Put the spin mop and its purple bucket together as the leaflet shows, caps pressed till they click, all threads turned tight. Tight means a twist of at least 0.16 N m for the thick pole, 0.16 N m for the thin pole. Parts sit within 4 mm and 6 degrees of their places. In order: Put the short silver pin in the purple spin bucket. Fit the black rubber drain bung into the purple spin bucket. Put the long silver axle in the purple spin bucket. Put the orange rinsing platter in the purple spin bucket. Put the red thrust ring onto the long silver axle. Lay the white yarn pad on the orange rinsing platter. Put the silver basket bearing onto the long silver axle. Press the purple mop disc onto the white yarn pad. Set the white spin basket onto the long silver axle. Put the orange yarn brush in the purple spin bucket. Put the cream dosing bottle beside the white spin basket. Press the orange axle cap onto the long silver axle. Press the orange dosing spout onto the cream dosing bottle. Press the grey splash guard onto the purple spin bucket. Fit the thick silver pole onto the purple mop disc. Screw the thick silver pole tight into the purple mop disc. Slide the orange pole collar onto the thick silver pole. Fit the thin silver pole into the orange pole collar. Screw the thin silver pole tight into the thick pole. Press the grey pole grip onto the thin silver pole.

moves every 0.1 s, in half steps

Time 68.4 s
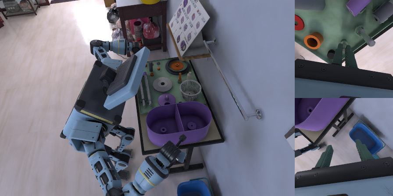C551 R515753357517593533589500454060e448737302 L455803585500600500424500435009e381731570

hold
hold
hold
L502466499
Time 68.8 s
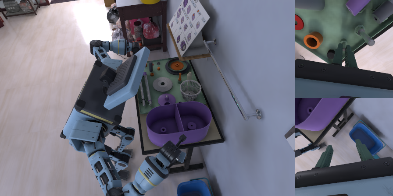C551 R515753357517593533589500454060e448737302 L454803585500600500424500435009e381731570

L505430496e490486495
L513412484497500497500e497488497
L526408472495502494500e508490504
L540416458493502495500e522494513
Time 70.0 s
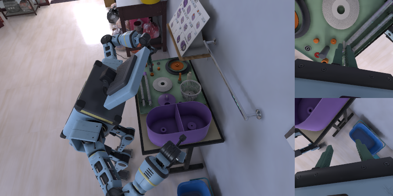C551 R515753357518593533589500454060e448737302 L484765551511599489421502439009e407728580

L560480413493502495500
L557482413495502497500
L556484411496500495500
L553484408497500497500
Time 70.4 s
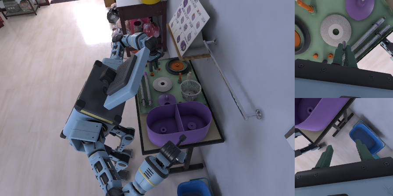C551 R515753357517593533589500454060e448737302 L497760531514598485421502439009e429729582

L549484406497502497500
L546484406
L544482406497500500500e618510463
L542482404e613502454
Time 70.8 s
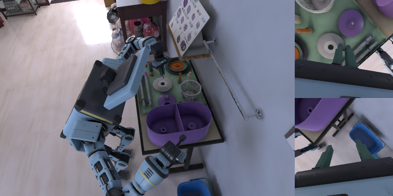C551 R515753357517593533589500454060e448737302 L507757511514598484420502440009e456732576

Re500494500 L544482406
L545484404
L546488406500500500500
L548494408
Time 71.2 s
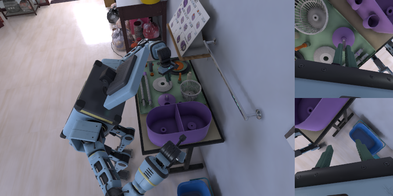C551 R515753357517593533589500454060e447736302 L517753490514598484420502440009e479731562

L549496406501498502500
L550500408503498503500
L552502409504500502500
L552506409504500502500
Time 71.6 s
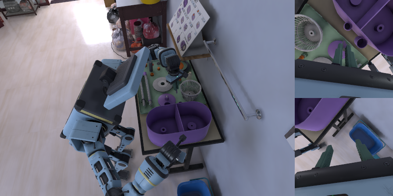C551 R515753357517593533589500454060e447736302 L528753470512598486421501439009e495730543

L550512411503498503500
L552520412503498503500
L551526415504498502500
L550538419505498503500
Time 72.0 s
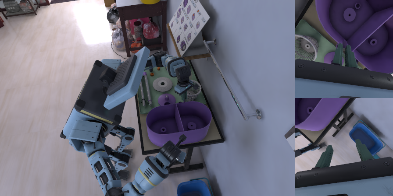C551 R515753357517593533589500454060e447736302 L539757450509599490422501438009e504730522

L548550423505498506500
L541566431505498506500e514510415
L535578442507498505500
L528586456507496505500
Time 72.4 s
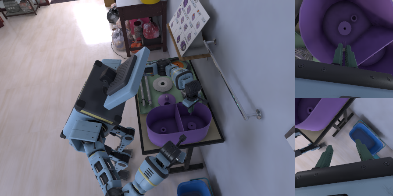C551 R515753357517593533589500454060e447736302 L548770435504600495423500437009e507733503

L520594470506496508500
L511594483505498506500
L506582492504500502500
R500500500 L503548497503500500500
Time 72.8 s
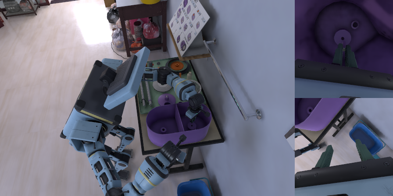C551 R515753357517593533589500454060e447736302 L551789430500600500424500435009e507742494

L501516502
hold
hold
hold
hold
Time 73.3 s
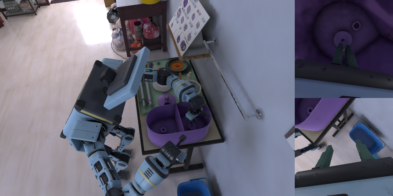C551 R515753357517593533589500454060e447736302 L551791430500600500424500435009e507743493

L503506500
L507514502
L505516503
L501514502
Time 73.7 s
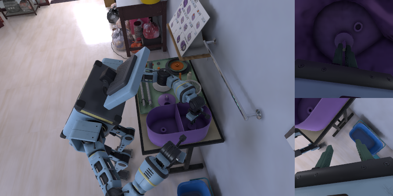C551 R515753357517593533589500454060e447736302 L552794431500600500424500435009e507744493

L500514500
L502514499
L502512499
hold
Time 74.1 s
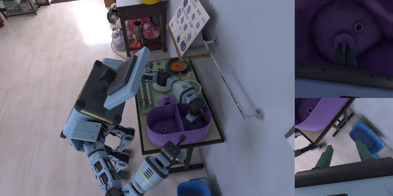C551 R515753357517593533589500454060e447736302 L552796431500600501424500435009e507745493

hold
L502516499
L502530499
L502530499
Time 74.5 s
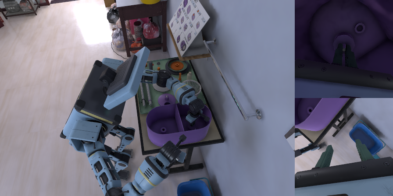C551 R515753357518593533589500454060e447736302 L552800431500600500424500435009e506747493

L502518499
hold
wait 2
L500502500
L500500500500500500513
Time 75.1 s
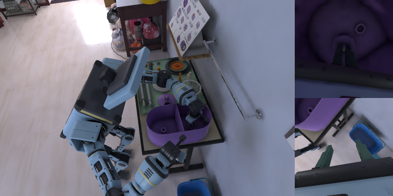C551 R515753357518593533589500454060e447736302 L552801431500600500424500435009e506748493

L500498500e501492502
hold
hold
L500494500
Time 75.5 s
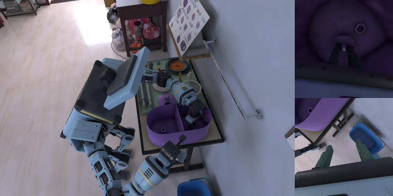C551 R515753357517593533589500454060e447736302 L552801431500600500424500435022e506747493

L498464501497504500500
L498430504496508498522
L495408512496514498500
L487402522495520497500
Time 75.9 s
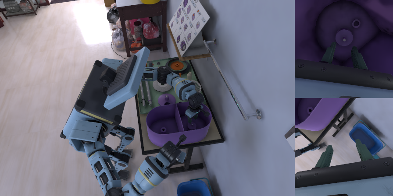C551 R515753357518593533589500454060e447736302 L551785432501600498419500441044e507741496

L477404535495522497500e502454556
L470412549495522497500
L463424562496522498500
L456436571496522498500
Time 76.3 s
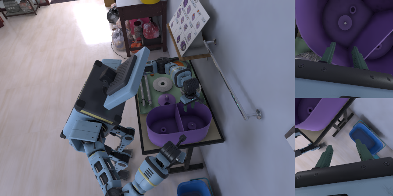C551 R515753357518593533589500454060e447736302 L544767444503600493410500456044e507733511

L449450579494522500500
L447460584494522500500e472480597
L446472588497524500500e461472603
L444478589497522500500
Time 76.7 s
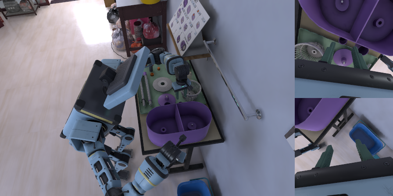C551 R515753357518593533589500454060e447736302 L532759462504599489404500472044e501729532

L443488590496522501500
L441494591496522501500
L441500591496522501500
L441504591497522503500
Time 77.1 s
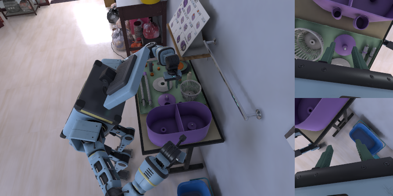C551 R515753357518593533589500454060e447736302 L519758482502599485401500488044e488731552

L444510592497522503500
L444514592498522501500
L444518592498522501500
L445522590498522501500
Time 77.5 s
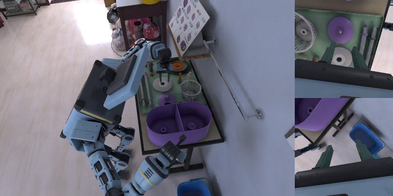C551 R515753357518593533589500454060e447736302 L507761502499599483400500505044e470733569

L448526591497522500500
L448526591498520501500
L447524592498520501500
L450524592498522501500
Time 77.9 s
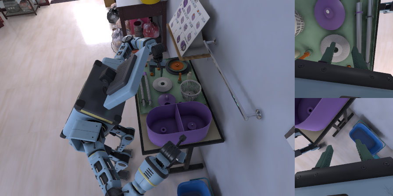C551 R515753357518593533589500454060e447736302 L496767521496598482402500521044e445732580

L450524592500522500500e388484519
L450524592500522500500e393486509
L451524594500522500500e398490503
L451524594500522500500
